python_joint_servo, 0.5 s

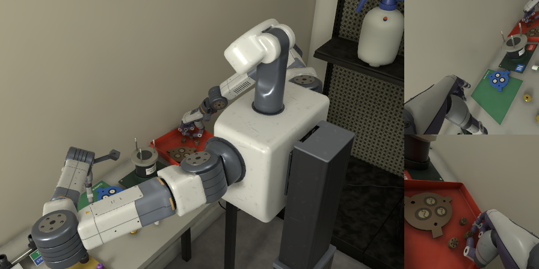R joints 83 51 -128 82 70 -10 27, 590 -312 13, 0 0 -100, 90 43 1, 5, tips 18 32 106, 19 60 108, 6 45 63, -10 43 56, -22 41 51. L joints 74 69 -88 116 60 -48 31, 521 259 183, 1 1 -100, -91 42 0, 69, tips 15 12 123, 15 -101 125, 6 -44 74, -10 -40 66, -21 -39 59. Torso joints 767. Base. Camera -473 859 1227, 52 -60 -61, -76 -65 -1
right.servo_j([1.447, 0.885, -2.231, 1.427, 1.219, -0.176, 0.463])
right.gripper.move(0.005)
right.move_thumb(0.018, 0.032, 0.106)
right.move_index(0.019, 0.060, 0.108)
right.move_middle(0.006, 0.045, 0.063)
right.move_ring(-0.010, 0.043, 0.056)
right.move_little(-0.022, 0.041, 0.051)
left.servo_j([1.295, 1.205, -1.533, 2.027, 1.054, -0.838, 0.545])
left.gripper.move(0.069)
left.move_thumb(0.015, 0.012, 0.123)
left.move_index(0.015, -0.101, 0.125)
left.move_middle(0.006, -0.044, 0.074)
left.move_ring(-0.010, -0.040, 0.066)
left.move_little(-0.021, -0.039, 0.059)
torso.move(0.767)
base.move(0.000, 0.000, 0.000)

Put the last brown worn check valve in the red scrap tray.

right.servo_j([1.404, 0.934, -2.113, 1.462, 1.244, -0.257, 0.376])
right.gripper.move(0.016)
right.move_thumb(0.018, 0.026, 0.107)
right.move_index(0.018, 0.069, 0.108)
right.move_middle(0.006, 0.044, 0.067)
right.move_ring(-0.010, 0.042, 0.059)
right.move_little(-0.021, 0.040, 0.054)
left.servo_j([1.262, 1.088, -1.584, 2.078, 0.863, -0.843, 0.460])
left.gripper.move(0.035)
left.move_thumb(0.016, -0.013, 0.110)
left.move_index(0.016, -0.078, 0.108)
